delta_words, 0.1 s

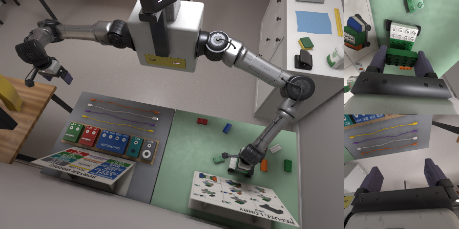R -573 675 522, 0 100 0, -97 0 23, 94. L 290 1000 187, 0 100 0, 33 0 95, 62. Camera 1110, -6 90 43, 100 7 0

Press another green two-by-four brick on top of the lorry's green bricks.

L left 1 down 7 away 1 tipaway 0 close 10
